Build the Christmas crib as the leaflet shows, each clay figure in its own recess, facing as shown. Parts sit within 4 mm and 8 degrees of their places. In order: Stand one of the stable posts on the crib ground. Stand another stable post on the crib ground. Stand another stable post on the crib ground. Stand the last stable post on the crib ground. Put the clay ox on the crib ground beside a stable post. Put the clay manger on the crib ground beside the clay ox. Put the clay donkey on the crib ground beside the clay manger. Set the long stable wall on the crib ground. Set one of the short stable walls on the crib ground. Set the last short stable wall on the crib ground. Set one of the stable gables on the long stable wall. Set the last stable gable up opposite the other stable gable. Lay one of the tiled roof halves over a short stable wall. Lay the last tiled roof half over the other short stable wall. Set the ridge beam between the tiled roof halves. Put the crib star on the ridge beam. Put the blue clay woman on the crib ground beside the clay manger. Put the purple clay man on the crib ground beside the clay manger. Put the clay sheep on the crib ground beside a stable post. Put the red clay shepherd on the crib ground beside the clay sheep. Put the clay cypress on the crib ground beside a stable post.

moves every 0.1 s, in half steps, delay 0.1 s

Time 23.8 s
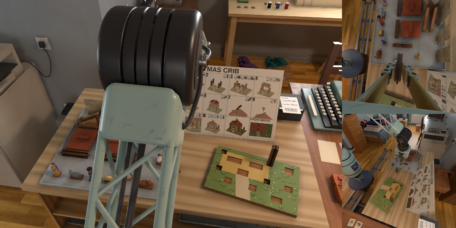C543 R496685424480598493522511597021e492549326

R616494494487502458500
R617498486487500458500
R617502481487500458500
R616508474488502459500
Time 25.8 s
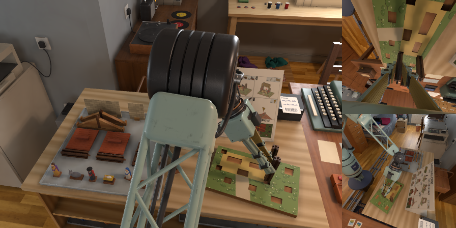C543 R579698396556577469536511593021e505560333

hold
R500502500
R500508500
R500512500
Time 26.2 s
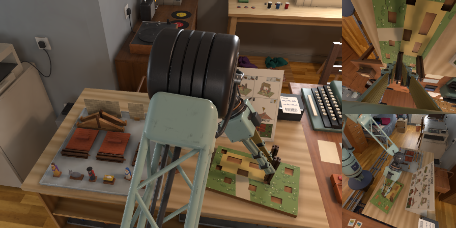C543 R579699396555578470536511593021e505560333

R498512501500498500500
R500510503
R502506503
R506504501
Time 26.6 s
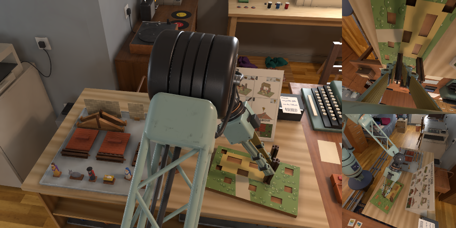C543 R578701396556577470535511593021e505561334

R506500501
R506502501502500499500
R501502502502500496500
R497504500504500492500
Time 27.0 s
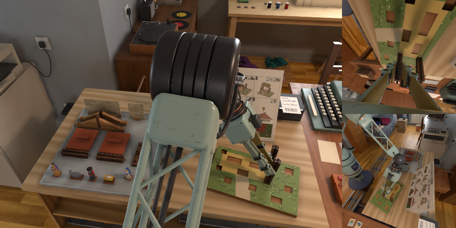C543 R580701397555578470535511593021e506561334

R493502500506500488500
R493504500507500490500
R492504499506500491500
R493506497504500492500
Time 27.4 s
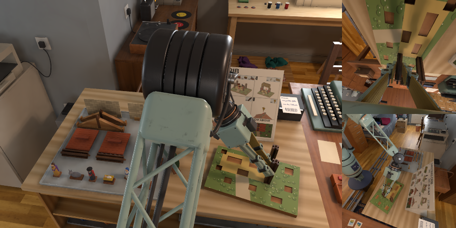C543 R578702396562574473535504593021e503560334

R492506499503500490500
R492506499503502490500
R493510497
R496512498
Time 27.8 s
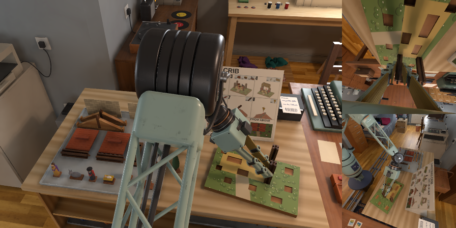C543 R577704396567570475536499593021e500561335

hold
hold
hold
R500500500501500502512
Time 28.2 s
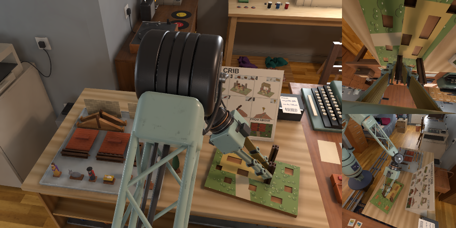C543 R577705395566570475536499593021e500561336

hold
hold
hold
R494494502
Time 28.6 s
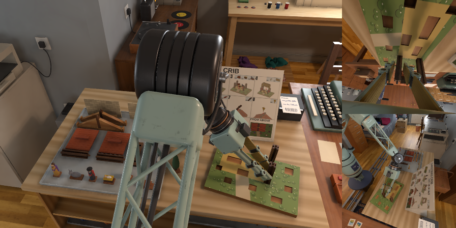C543 R577705395566571475536499593033e500561335

R480482507
R463464514498500501500
R448448520
R431440524501500509500
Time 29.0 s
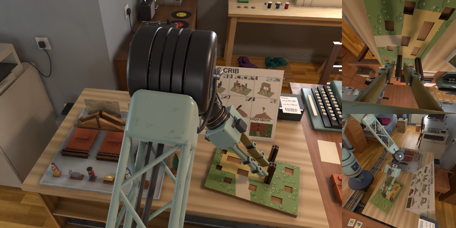C543 R572700397566571475536500593033e498559334

R416442527504500519500
R409452527506500530500
R402468528507498537500
R402480525506498540500
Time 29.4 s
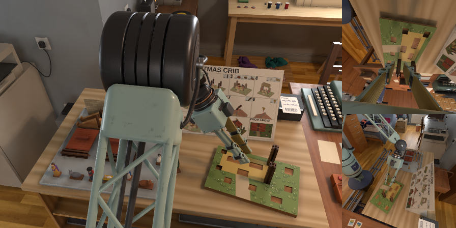C543 R554689403555580478535501594033e491551329

R401490523507498541500
R400500522508498543500
R399504520510498545500
R399506520510496545500
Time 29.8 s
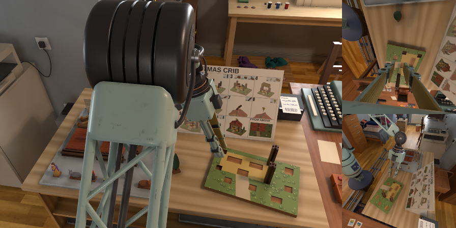C543 R531687408530594484531506595033e489545322

R398504518510496545500
R399498517511498546500
R401492516511498546500
R400488514512498545500
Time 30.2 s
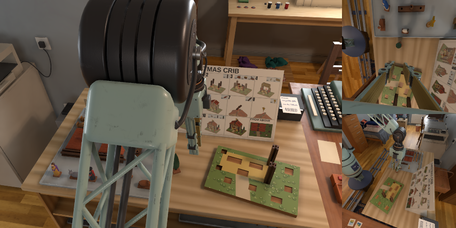C543 R510686411503600491526508596033e489542319

R397494514512498545500
R398504516512496545500
R399512517512496545500
R401518516512498545500
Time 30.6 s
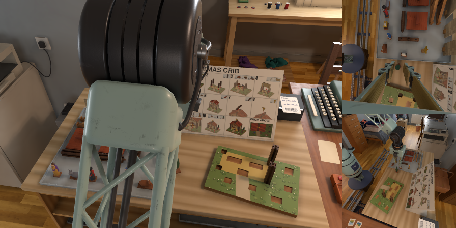C543 R489686414476597498521507597033e491541318

R401524516512498545500
R404528517514498544500
R404534517514498544500
R406538515513498542500
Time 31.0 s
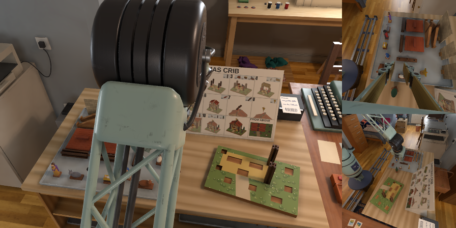C543 R471691417453588504518505598033e492544321

R406546515514498541500
R412550514513498535500
R423554513508500526500
R439550511504500517500
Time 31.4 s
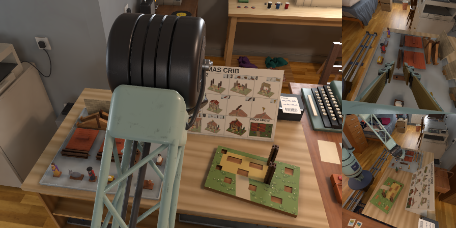C543 R453700420433574509515501599033e493552329

R459540507
R478526503502502503500
R490512500
hold
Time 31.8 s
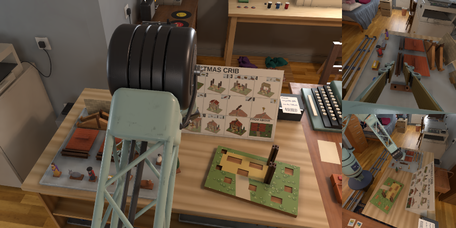C543 R445707421430570511516500599033e491559335

hold
hold
R490512500
R479522498
R473528500
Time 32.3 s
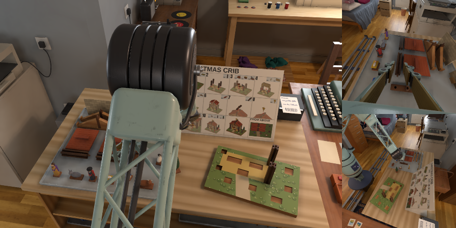C543 R444707421430570511516500599033e490559336

R477522499
R488514496
R494506492
R499500491
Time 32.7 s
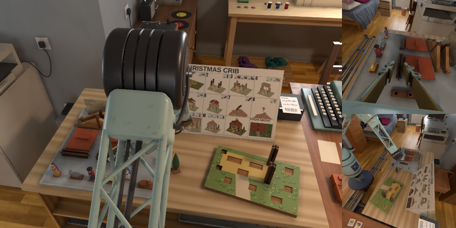C543 R439712421430570511516500599033e488561338

R497500492
R493506497
R486514500
R482518503
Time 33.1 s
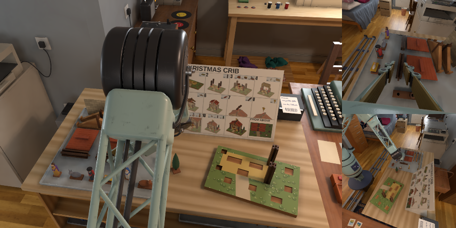C543 R439713420430570511516500599033e488560337

R485516503
R492508503
hold
hold
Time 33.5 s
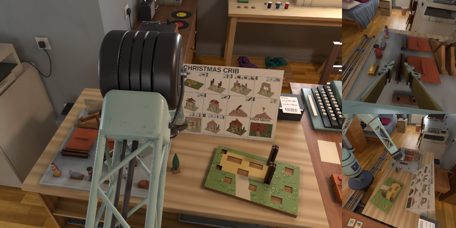C543 R436716420430570511516500599033e486563339

R500500500500500500467
hold
hold
hold
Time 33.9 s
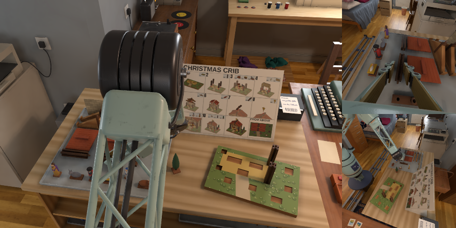C543 R436716420430570511516500599024e486562339

hold
hold
R500496500
R500488500
R500478500
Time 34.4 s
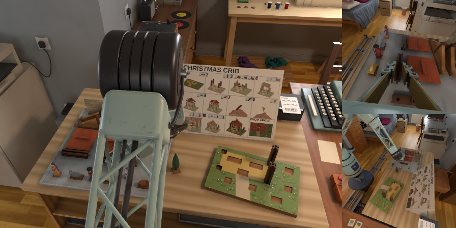C543 R436715420430570511516500599021e486562339

R500468500
R500468500
R500472500
R500482500
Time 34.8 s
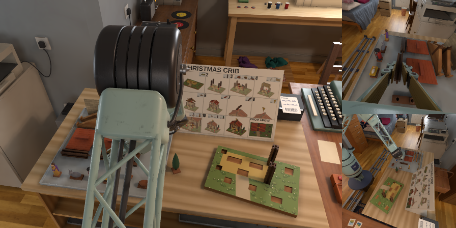C543 R436710420430571511516500599021e485559336

hold
hold
hold
R504484499
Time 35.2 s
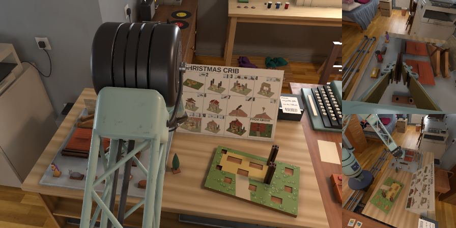C543 R436708420430571511516500599021e485558335

R509468499500500497500
R526450499497500490500
R543446502495500482500
R561448503490502473500
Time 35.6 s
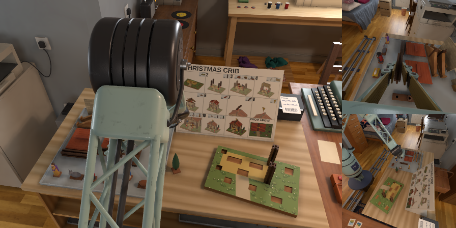C543 R438702420432572511516500599021e486554332

R569456505487502465500
R577464505487504460500
R581468507487504458500
R582476508487504458500
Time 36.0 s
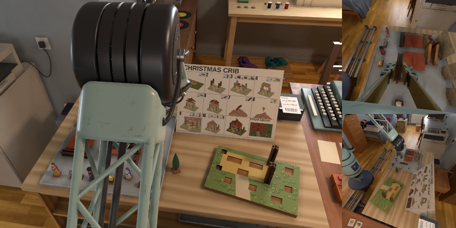C543 R452692421448585506518504598021e484546324

R582480508489504456500
R583484510489504456500
R585484509489504456500
R586488510489506456500
